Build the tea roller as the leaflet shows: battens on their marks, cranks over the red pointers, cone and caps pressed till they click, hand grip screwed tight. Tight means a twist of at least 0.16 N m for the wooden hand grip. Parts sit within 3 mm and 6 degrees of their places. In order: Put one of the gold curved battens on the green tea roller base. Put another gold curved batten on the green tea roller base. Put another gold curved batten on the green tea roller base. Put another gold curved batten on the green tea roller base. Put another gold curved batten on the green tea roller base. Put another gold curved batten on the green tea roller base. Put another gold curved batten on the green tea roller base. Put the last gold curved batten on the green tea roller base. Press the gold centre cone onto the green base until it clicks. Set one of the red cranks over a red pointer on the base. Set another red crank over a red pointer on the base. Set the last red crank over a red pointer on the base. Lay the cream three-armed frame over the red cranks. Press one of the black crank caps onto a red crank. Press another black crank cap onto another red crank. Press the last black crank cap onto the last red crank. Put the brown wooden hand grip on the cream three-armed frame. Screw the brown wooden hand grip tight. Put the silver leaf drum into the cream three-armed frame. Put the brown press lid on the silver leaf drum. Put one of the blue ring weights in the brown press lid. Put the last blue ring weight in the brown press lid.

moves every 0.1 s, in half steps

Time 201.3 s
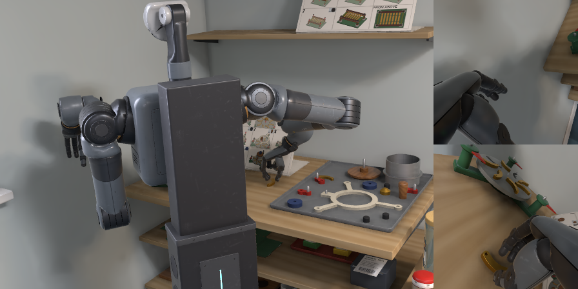C517 R544681715495600502410495543022t517528623i525566624m506566624r487540567e591600627 L378630656499600501534501406096t517513622i529394623m506393625r482393621e414653591

R500524496
R500518500
R498510501
hold
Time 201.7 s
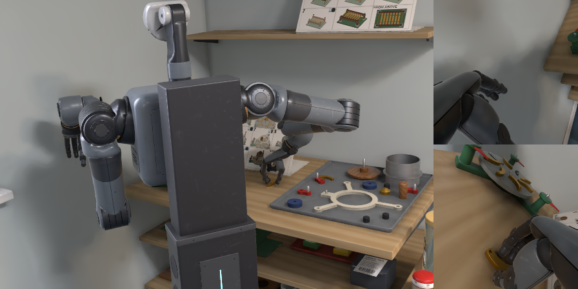C517 R544683714496600502410495543022t517527623i525566624m506566624r487540567e590602627 L378630656500600501534501406096t517513622i529394623m506393625r482393621e414653591

hold
hold
R502506499t500501501
R502504499t499502500i500498500m500498500
Rt500504500i500496500m500496500
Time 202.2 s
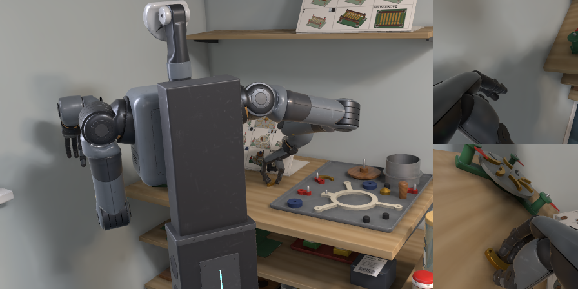C517 R544683714496600502410496543021t517528624i525566624m506566624r487540567e590602627 L378630656500600501534501406096t517513622i529394623m506393625r482393621e414653591

Rt500505500m500496500
Ri500496500m500496500
Rt500505500i500496500m500495500
Rt500506500i500496500
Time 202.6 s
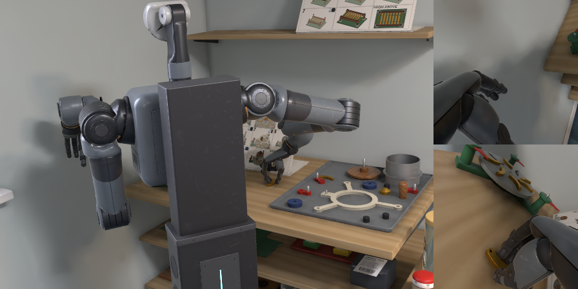C517 R544683714496600502410495543014t517530624i525561625m506561624r487540567e590601627 L378630656499600501534501406096t517513622i529394623m506393625r482393621e414653591

Rt500506499i500495500m500495500
Rt500503499i500495500m500495500
Rt500505498i500499499m500499499
Rt500509497i500498498m500498498r500500498
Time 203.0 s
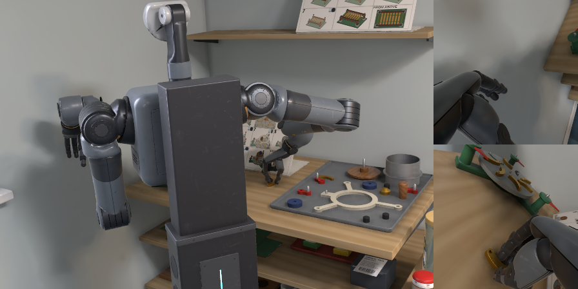C517 R544683714496600502410495543011t517531624i524558625m506558625r487540567e590602627 L378630656500600501534501406096t517513622i529394623m506393625r482393621e414653591

Rt501512497i500498498m500498498r500500497
hold
R500502500r500500497
R498498501i500496499r500500497
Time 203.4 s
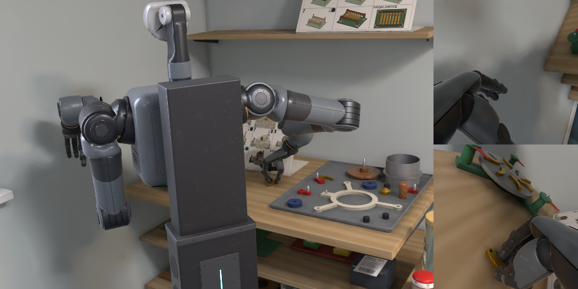C517 R544683714496600502410495543010t517533623i525559624m506559624r487540564e590601627 L378630656499600501534501406096t517513622i529394623m506393625r482393621e414653591

R498492501m500496498
R500484500t501509498r500500497
R499482498
R499490498
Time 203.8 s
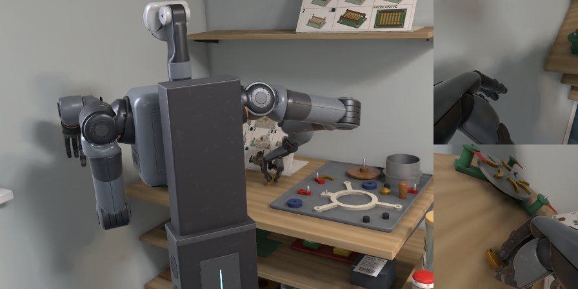C517 R544681714495600502410495543009t517533624i525559624m506559624r487540560e591600627 L378630656499600501534501406096t517513622i529394623m506393625r482393621e414653591

R500496500r500501497
hold
hold
R494486501
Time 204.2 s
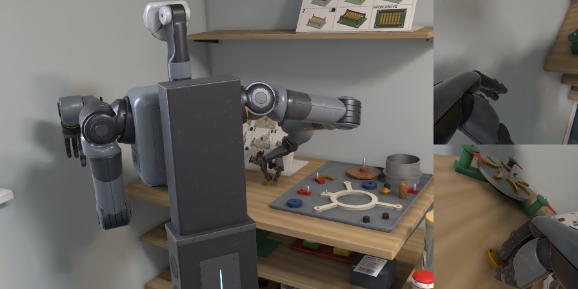C517 R544680714495600502410495543009t517533624i525559624m506559624r487541557e591600626 L378630656499600501534501406096t517513622i529394623m506393625r482393621e414653591

R484474504500504500500r500502499
R465470507500512500500e505470509
R446468509500518500500e503460519
R429468514499528498500e500454527
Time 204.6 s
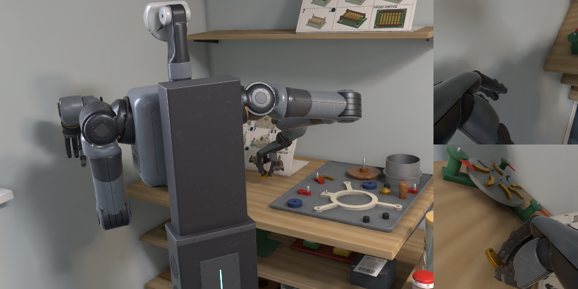C517 R537674716496600502413495550009t517533624i525559624m506559624r486543556e592594629 L378630656499600501534501406096t517513622i529394623m506393625r482393621e414654591

R415470519499536498500e497468529
R408472518500540500500e491514522
R405474517501540502500e484570513
R404478520503542501500
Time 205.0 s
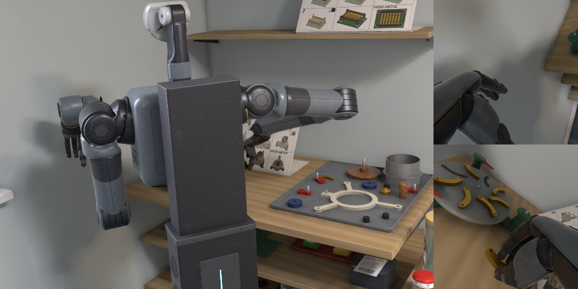C517 R517668720497600502431496572009t517533624i525559624m506559624r486543556e590597634 L378630656499600501534501406096t517513622i529394623m506393625r482393621e414654591

R402480523503546501500
R400480524503546501500
R400482524502546499500
R400486524502546499500
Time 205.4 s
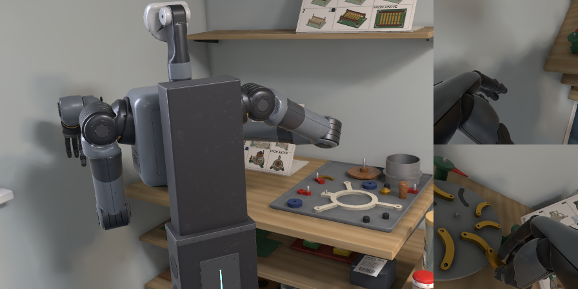C517 R496664725498600504460495591009t517533624i525559624m506559624r486543556e577620642 L378630656499600501534501406096t517513622i529394623m506393625r482393621e414654591

R399490522500546500500
R401492522500548500500
R401494522502548499500
R399498522502546499500
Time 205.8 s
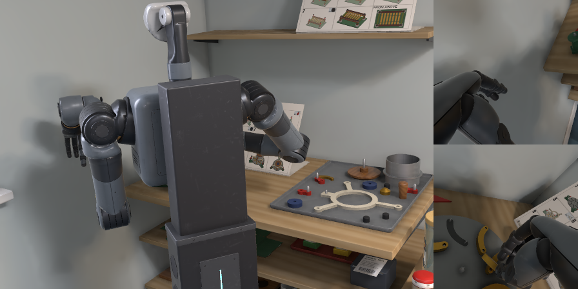C517 R474662730499600505495495600000t518539622i524556623m506556623r486543556e552634655 L378630656499600501534501406096t517513622i529394623m506393625r482393621e414654591

R403504521499544498500t500503499m500499500
R413510518499538498500t499495502i500503501m500502502r500497508e387502538
R427514515502530499500t499498502i500499501m500499502r500497511e408494527
R452518511502520499500t499500501i500499501m500498501
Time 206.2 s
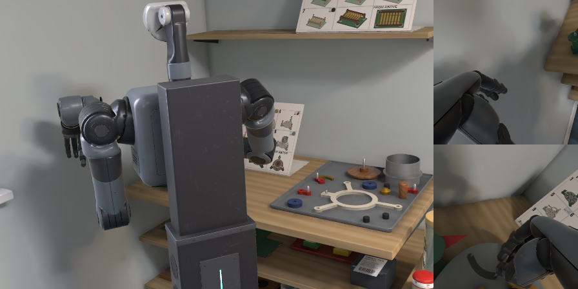C517 R455664734502600505524495597002t517538623i524557624m506556624r487540563e527635663 L378630656499600501534501406096t517513622i529394623m506393625r482393621e414654591

R473522505500512500500t500504500i500497500m500496500r500500504
R490516503i500496500m500496500
R496506502i500499500m500499500
Rt500506498i500497499m500498499r500500498
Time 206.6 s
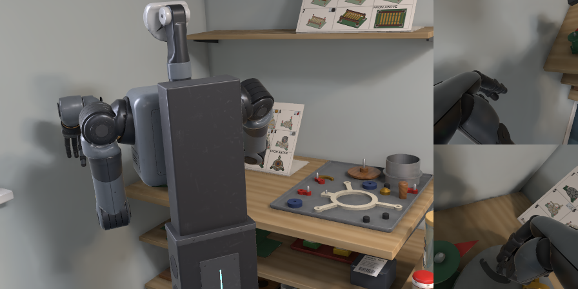C517 R451667735502600505529495596000t517541624i524554625m506552624r487540567e522635664 L378630656499600501534501406096t517513622i529394623m506393625r482393621e414654591

Rt501509497i500496498m500497498r500500497
R502500499r500500497
R511496499500496500500r500500497
R521492498500494500500m500497499r500500497
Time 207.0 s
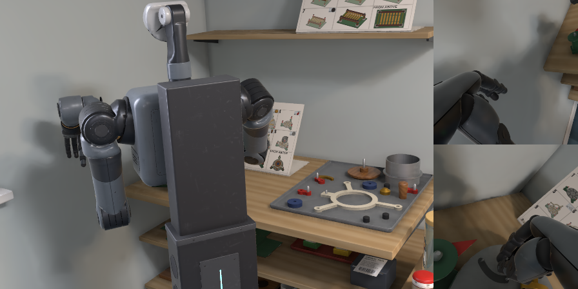C517 R453666735502600505527495596000t517543623i524554624m506551624r487540563e523635664 L378630656500600501534501406096t517513622i529394623m506393625r482393621e414654591

R536490495498488501500r500500497
R549490495496480502500
R565486496496474502500t501502499i500500499m500502500r500501500
R573486494496470500500t500491500i501508500m500510500r500500504
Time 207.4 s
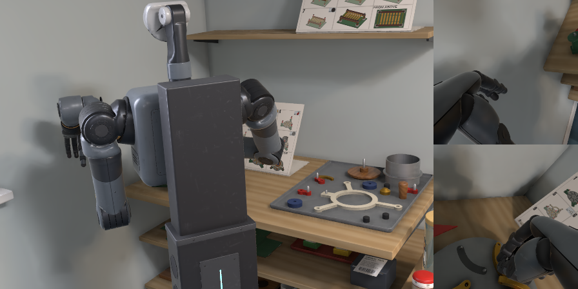C517 R465664734501600503511497599000t517543623i524555624m506552624r487541561e536635661 L378630656500600501534501406096t517513622i529394623m506393625r482393621e414654591

R571488493496472500500t500484501i501511501m500512501r500500506
R560492494496476502500t500483501i501512501m500514501e573482480
R545496495498482501500
R532500497498488501500
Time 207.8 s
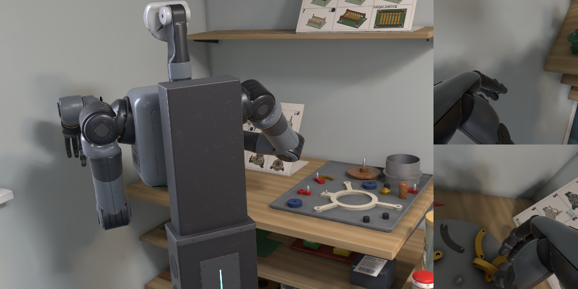C517 R477663733500600501495499600025t517526624i525567625m506567625r487540566e551632657 L378630656500600501534501406096t517513622i529394623m506393625r482393621e414653591

R517500498498492501500
hold
hold
R500502500
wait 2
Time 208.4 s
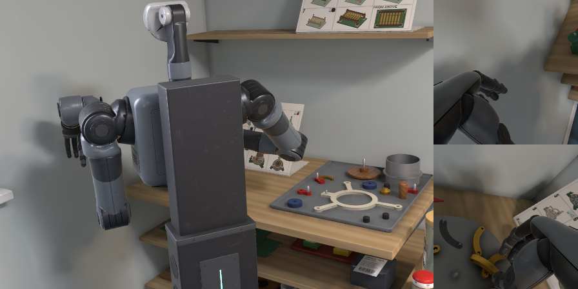C517 R478663732499600500492500600026t517525624i525568625m506568625r487540566e554632655 L378630656500600501534501406096t517513622i529394623m506393625r482393621e414654591

R493504499499502498500
R483508497
R476510497500502500500
R479514498
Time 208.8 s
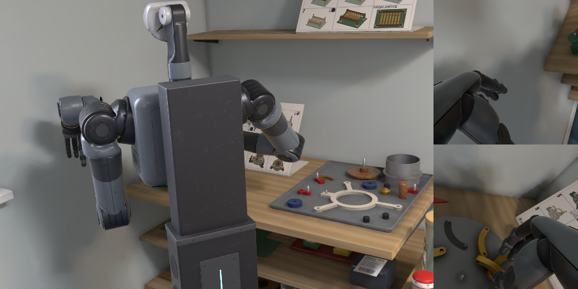C517 R475664732500600500494500600026t517525624i525568625m506568625r487540566e551633656 L378630656499600501534501406096t517513622i529394623m506393625r482393621e414654591

R487520497
R496520497
R502516499
R503512501
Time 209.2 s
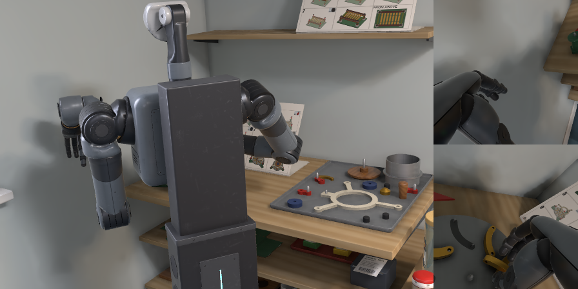C517 R474668732500600500494500600026t517525624i525568625m506568625r487541566e550634656 L378630656499600501534501406096t517513622i529394623m506393625r482393621e414654591

R500508500
hold
hold
Rt500504500i500497500m500497500
R500498500t500506500i499495500m500494500
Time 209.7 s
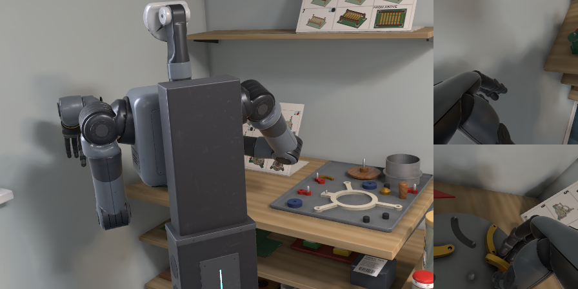C517 R474669732500600500494500600025t517526624i525567625m506567625r487540566e550634655 L378630656499600501534501406096t517513622i529394623m506393625r482393621e414654591

Ri499494500
Rt500505500i499494500m500494500
Rt500504500i499494500m500494500
Rt500504500i499494500m500494500
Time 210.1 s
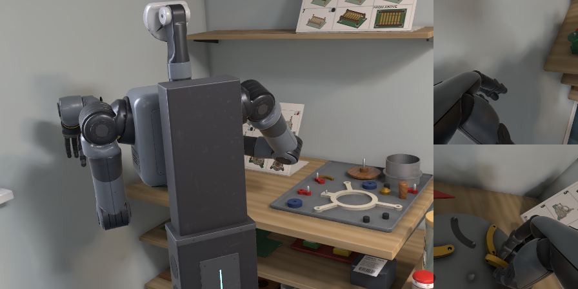C517 R474669732500600500494500600011t517532624i525560625m506560625r487541566e550634655 L378630656499600501534501406096t517513622i529394623m506393625r482393621e414654591

Rt500504500i499494500m500494500
Rt500501500i500497500m500499500
Rt500505498i500497498m500498498
Rt501509497i500496498m500497497r500500497
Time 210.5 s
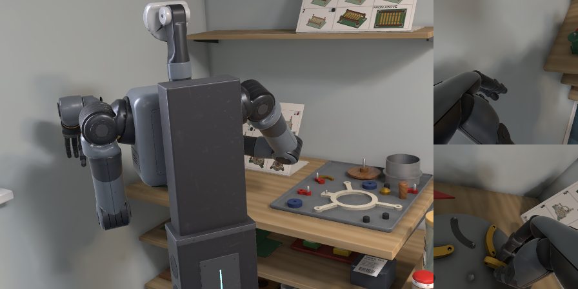C517 R474669732500600500494500600008t517533624i524557625m506557625r487540566e550634655 L378630656499600501534501406096t517513622i529394623m506393625r482393621e414654591

Rt501512496i500495498m500495497
Rr500500497
Rt501510497r500500497
Ri500494498r500500497
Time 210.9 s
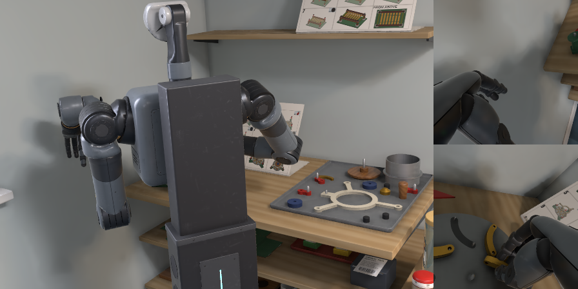C517 R474669732500600500494500600006t517535623i524557625m506557624r487541563e550634655 L378630656499600501534501406096t517513622i529394623m506393625r482393621e414654591

Rr500500497
hold
Rr500501497
R500494500
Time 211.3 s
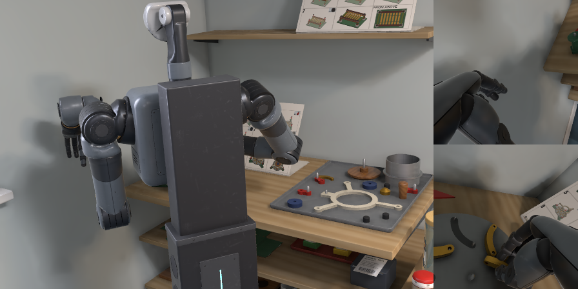C517 R474669732500600500494500600006t517535623i524557625m506557624r487541559e550634655 L378630656499600501534501406096t517513622i529394623m506393625r482393621e414654591

R500488500
R500482500r500501498
R500480500
R500476500
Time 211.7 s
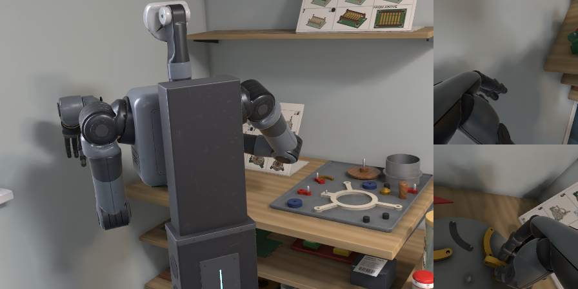C517 R474665732500600500494500600006t517535623i524557625m506557624r486542557e550634656 L378630656499600501534501406096t517513622i529394623m506393625r482393621e414654591

R500476500
R500486500
hold
R500498500
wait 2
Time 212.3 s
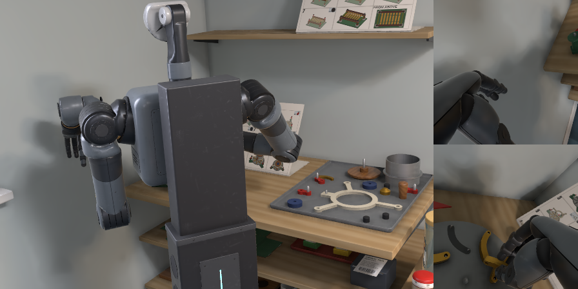C517 R474663732500600500494500600006t517535623i524557625m506557624r486542556e550633657 L378630656499600501534501406096t517513622i529394623m506393625r482393621e414654591

hold
R518498491506500499500
R537498481513500498500
R555500472518500500500
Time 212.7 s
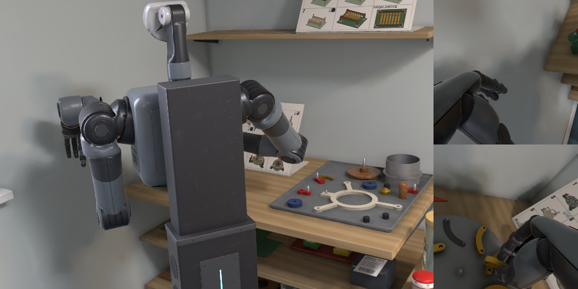C517 R479663730501600506494494600006t517535623i524557625m506557624r486542556e554633654 L378630656500600501534501406096t517513622i529394623m506393625r482393621e414654591

R567498468522502500500e572490443
R571500464524502499500e574482435
R571502464524500499500
R571504464524500499500
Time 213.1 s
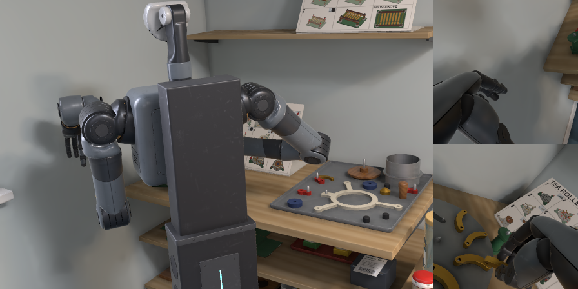C517 R495662723501597525494475597006t517535623i524557625m506557624r486542556e570630639 L378630656500600501534501406096t517513622i529394623m506393625r482393621e414653591

R572508465524500499500
R570514466524500499500
R570522466524500499500e544470415
R570530466524500499500e532472414
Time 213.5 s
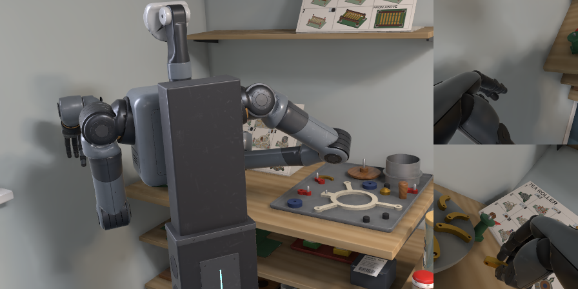C517 R511666716502591542494458590006t517535623i524557625m506557624r486542556e582624620 L378630656500600501534501406096t517513622i529394623m506393625r482393621e414654591

R569538467523502497500e518482412
R561544471521502498500e506492423
R549546477515500499500e496502439
R528544488509500500500e492510466
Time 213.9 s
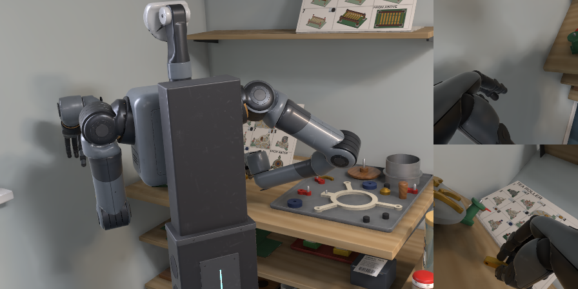C517 R523675710504584554493446584006t517535623i524557625m506557624r486542556e584621604 L378630656500600501534501406096t517513622i529394623m506393625r482393621e414653591

R508536498
R501528502500500500500
R500522500
R500518500
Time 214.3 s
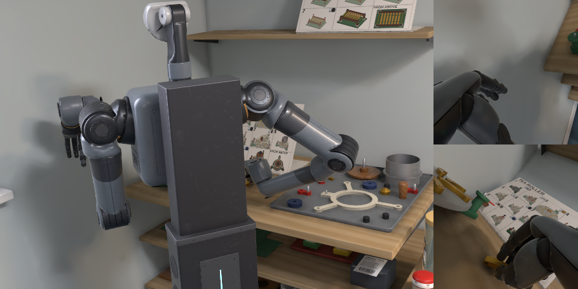C517 R523681710503584555493445583006t517535623i524557625m506557624r486542556e582624602 L378630656499600501534501406096t517513622i529394623m506393625r482393621e414653591

R500512500
R500510500
R500510500i499493497m500496499
R500510500
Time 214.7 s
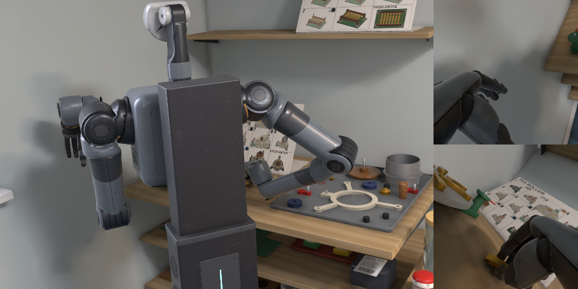C517 R523682710503583555493445583006t517535623i524557625m506557624r486542556e581625602 L378630656499600501534501406096t517513622i529394623m506393625r482393621e414653591

hold
hold
R501502502t501507498i500494498m500497499
R500496504t500502500i500498500m500499500
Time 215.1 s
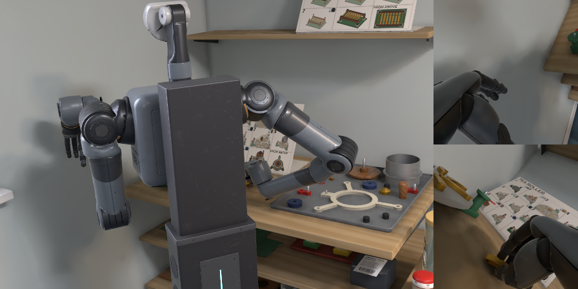C517 R523682710503583555493445583006t517535623i524557625m506557625r486542556e581625602 L378630656499600501534501406096t517513622i529394623m506393625r482393621e414654591

R499494507t500499500i500501500m500501500
R499492507t500499500i500501500m500501500
R499494498t500499500i500502500m500502500
R501498488t500498500i500503500m500503500
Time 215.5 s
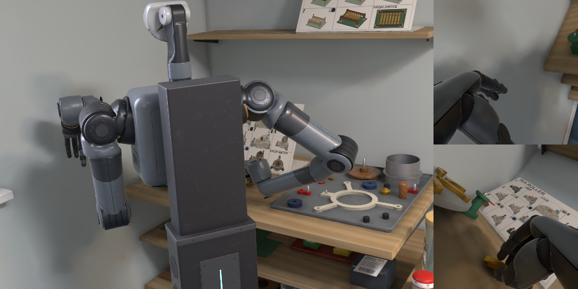C517 R523681710503584555493446584010t517533623i525559625m506559625r486542556e581625603 L378630656499600501534501406096t517513622i529394623m506393625r482393621e414654591

R503500483t500494500i501507500m500507500r500499502
R502498481t500495500r500499505
R502500481r500499505
R501498484m500502499r500499506
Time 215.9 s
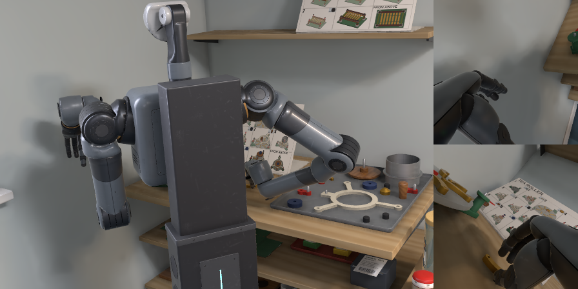C517 R523681706503584555493445584021t517528623i525565625m506565625r487541561e582623600 L378630656499600501534501406096t517513622i529394623m506393625r482393621e414653591

R500488487r500499505e509486495
R501480493498502501500r500499504
R503484501490506503500r500500503
R505490504481510503500
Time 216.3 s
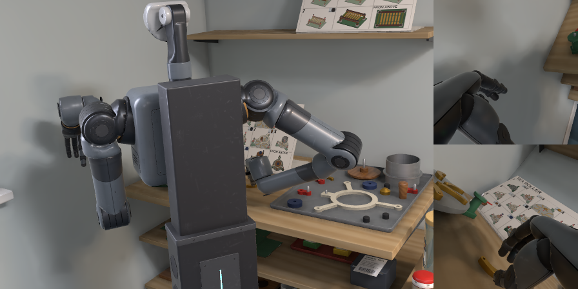C517 R524677705504586551496450586022t517528623i525566625m506566624r487540566e583621599 L378630656499600501534501406096t517513622i529394623m506393625r482393621e414654591

R505494506476514506500
R505494509473516505500
R505494509471516506500
R506494508471514506500
